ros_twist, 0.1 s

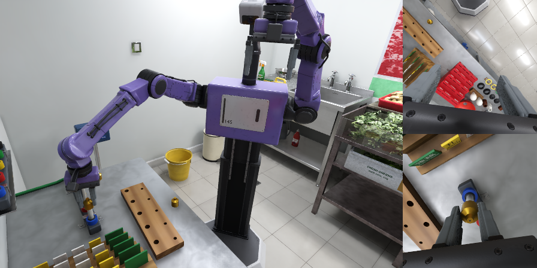R 614 -436 129, 0 0 -100, 60 -80 0, 29. L 459 74 581, 0 0 -100, 0 100 0, 94. Base. Camera 1107 76 704, -87 -23 -44, -28 96 4

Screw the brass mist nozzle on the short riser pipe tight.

right_twist: {linear: {x: 0.000, y: 0.000, z: 0.000}, angular: {x: 0.00, y: 0.00, z: 0.00}}
right_gripper: {position: 0.044}
left_twist: {linear: {x: 0.000, y: 0.000, z: 0.000}, angular: {x: 0.00, y: 0.00, z: 0.00}}
left_gripper: {position: 0.094}
cmd_vel: {linear: {x: 0.000, y: 0.000}, angular: {z: 0.00}}
